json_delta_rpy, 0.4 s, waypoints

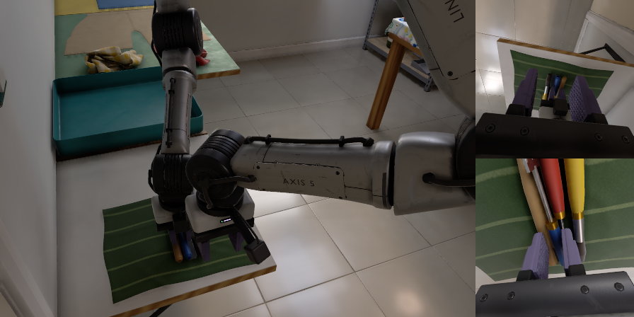R 170 100 31, 0 0 -100, -97 24 0, 21. L 168 261 174, 0 0 -100, 98 -20 0, 44. Base. Camera 371 590 677, -44 -63 -64, -84 55 4

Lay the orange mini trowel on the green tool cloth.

{"right": {"position": {"x": -5.7, "y": -7.0, "z": 26.2}, "rotation": {"roll": 0.0, "pitch": 0.0, "yaw": 3.3}, "grip": 0.38}, "left": {"position": {"x": 0.0, "y": 0.1, "z": 0.0}}}
